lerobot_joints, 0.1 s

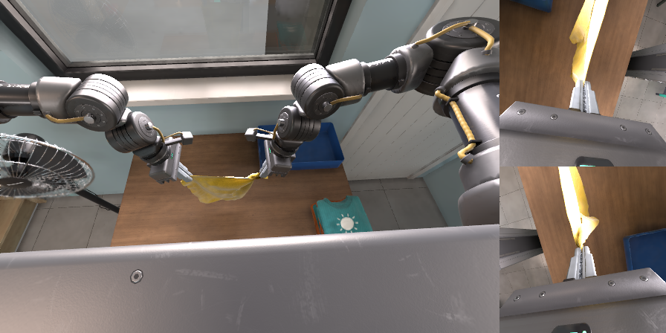R joints 87 22 -104 122 -60 -9 96, 387 -61 315, -7 30 -95, 100 0 -7, 2. L joints 87 40 -105 128 -60 -7 85, 385 167 316, -6 -31 -95, -100 -1 7, 2. Torso joints 938. Base. Camera 115 -3 855, 48 -3 -88, -6 -100 0
{"right_j1.pos": 86.9, "right_j2.pos": 22.2, "right_j3.pos": -103.9, "right_j4.pos": 121.9, "right_j5.pos": -60.3, "right_j6.pos": -8.8, "right_j7.pos": 96.3, "right_grip.pos": 2, "left_j1.pos": 87.2, "left_j2.pos": 40.2, "left_j3.pos": -105.2, "left_j4.pos": 127.8, "left_j5.pos": -59.7, "left_j6.pos": -6.9, "left_j7.pos": 84.5, "left_grip.pos": 2, "t1.pos": 938.1, "forward.pos": 0.0, "left.pos": 0.0, "turn_left.pos": 0.0}

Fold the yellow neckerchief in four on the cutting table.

{"right_j1.pos": 85.1, "right_j2.pos": 21.3, "right_j3.pos": -103.4, "right_j4.pos": 122.3, "right_j5.pos": -60.0, "right_j6.pos": -5.7, "right_j7.pos": 98.7, "right_grip.pos": 5, "left_j1.pos": 86.0, "left_j2.pos": 41.3, "left_j3.pos": -105.4, "left_j4.pos": 128.9, "left_j5.pos": -60.4, "left_j6.pos": -3.2, "left_j7.pos": 85.8, "left_grip.pos": 5, "t1.pos": 938.0, "forward.pos": 0.0, "left.pos": 0.0, "turn_left.pos": 0.0}
